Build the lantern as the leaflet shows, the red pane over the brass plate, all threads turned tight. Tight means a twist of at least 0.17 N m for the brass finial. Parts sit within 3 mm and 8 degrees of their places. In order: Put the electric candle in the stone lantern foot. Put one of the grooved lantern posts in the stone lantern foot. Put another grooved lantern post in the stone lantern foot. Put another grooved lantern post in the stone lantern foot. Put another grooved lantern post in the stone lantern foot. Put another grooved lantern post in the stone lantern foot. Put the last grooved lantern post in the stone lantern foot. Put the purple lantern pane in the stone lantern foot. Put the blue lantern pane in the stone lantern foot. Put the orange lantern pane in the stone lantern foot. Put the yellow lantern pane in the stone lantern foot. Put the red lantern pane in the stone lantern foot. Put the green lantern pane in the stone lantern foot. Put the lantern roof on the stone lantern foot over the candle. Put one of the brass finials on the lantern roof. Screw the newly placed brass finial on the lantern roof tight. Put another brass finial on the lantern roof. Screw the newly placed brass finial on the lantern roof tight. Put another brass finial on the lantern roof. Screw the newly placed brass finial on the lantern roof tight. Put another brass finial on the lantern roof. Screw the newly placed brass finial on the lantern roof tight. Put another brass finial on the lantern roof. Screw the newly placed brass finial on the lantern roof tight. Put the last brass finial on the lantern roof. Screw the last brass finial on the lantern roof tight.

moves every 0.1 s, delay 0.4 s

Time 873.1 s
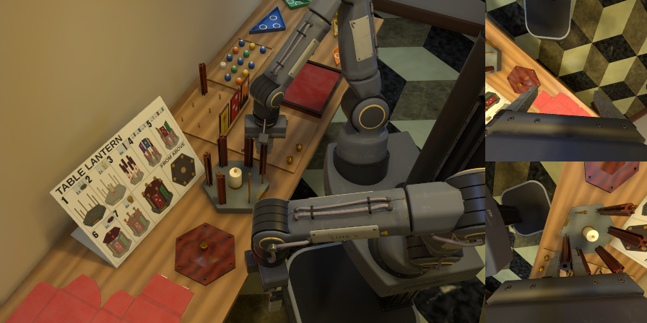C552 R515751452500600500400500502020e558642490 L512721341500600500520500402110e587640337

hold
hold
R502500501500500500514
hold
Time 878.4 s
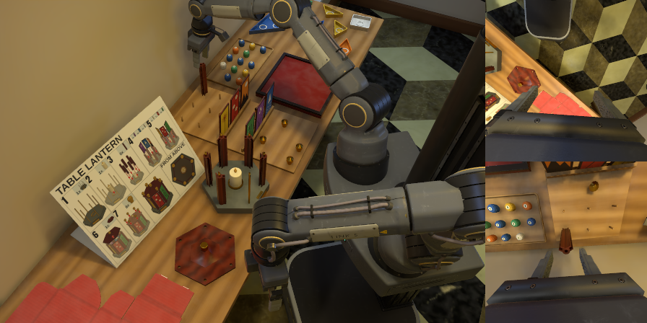C552 R462760561491599505456500410052e533679519 L512721342500600500520500402110e587640337

R501509500500500500460
R502502500500500500460
R502498500500500500460
R501498499500500500465
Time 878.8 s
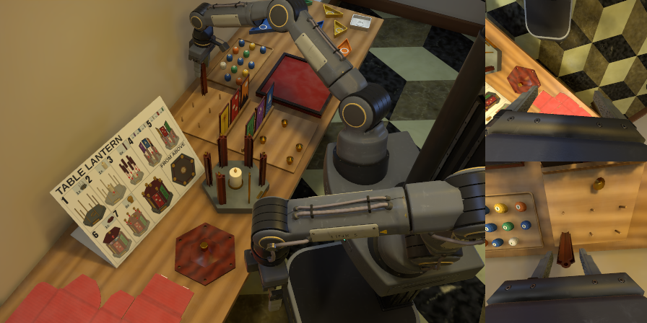C552 R462770561491599505456500410052e531683520 L512721342500600500520500402110e587640337

hold
R501496499
R501484500e506495501
R501469499e507489499
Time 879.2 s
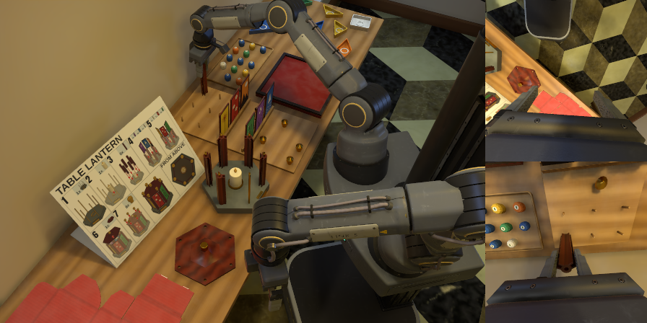C552 R462772561491599504456500410031e530684521 L512721342500600500520500402110e587640337

R501452500
R501441499
R501435498
R502435496500499500500
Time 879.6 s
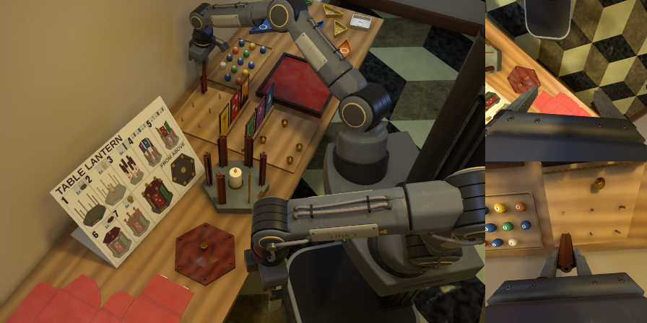C552 R462768561491599504456500410031e531683521 L512721342500600500520500402110e587640337

R505437489500494500500
R508441479500488499500
R513453463501479498500
R518467450501472497500
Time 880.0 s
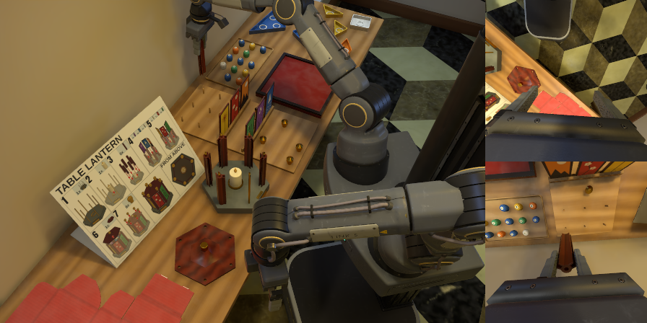C552 R462743560491599504456500410031e534675518 L512721342500600500520500402110e587640337

R521482443501468497500
R521491438500465497500
R522497437500464497500
R522498437500464497500
